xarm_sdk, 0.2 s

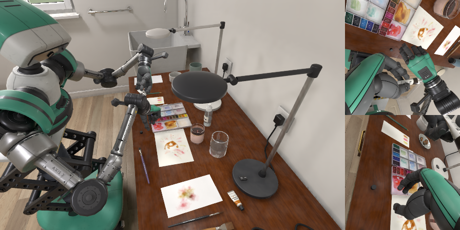R 472 -47 73, 4 -9 -100, 45 89 -6, 30, tips 15 24 125, 23 70 126, 7 69 126, -10 40 66, -22 39 59. L 463 33 214, -38 -93 -2, -12 2 99, 4, tips 16 -37 125, 24 -56 126, 7 -56 125, -10 -41 60, -22 -40 55. Camera 456 -689 654, 15 76 -64, 98 -21 -3
right.set_servo_cartesian([472.5, -47.2, 73.4, -176.4, 4.1, 153.6])
right.set_gripper_position(269)
right.move_thumb(15.2, 24.1, 124.5)
right.move_index(23.4, 69.6, 125.8)
right.move_middle(6.6, 69.3, 125.6)
right.move_ring(-9.7, 40.1, 66.1)
right.move_little(-21.5, 39.3, 59.2)
left.set_servo_cartesian([462.8, 32.7, 213.6, 91.3, -6.9, -22.3])
left.set_gripper_position(39)
left.move_thumb(15.8, -37.0, 124.8)
left.move_index(24.0, -56.3, 125.7)
left.move_middle(6.5, -56.4, 125.2)
left.move_ring(-9.7, -41.4, 60.2)
left.move_little(-21.7, -39.9, 54.7)

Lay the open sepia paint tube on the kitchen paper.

right.set_servo_cartesian([514.0, -72.5, 103.3, -173.2, 7.3, 155.1])
right.set_gripper_position(268)
right.move_thumb(15.4, 25.0, 124.5)
right.move_index(23.8, 69.9, 125.7)
right.move_middle(6.6, 69.4, 125.6)
right.move_ring(-9.7, 40.2, 65.6)
right.move_little(-21.3, 39.3, 59.2)
left.set_servo_cartesian([462.8, 32.5, 213.4, 91.3, -6.9, -22.3])
left.set_gripper_position(0)
left.move_thumb(16.6, -41.3, 123.6)
left.move_index(23.7, -53.1, 124.7)
left.move_middle(6.5, -55.1, 124.7)
left.move_ring(-9.8, -41.4, 59.8)
left.move_little(-21.5, -39.9, 54.7)
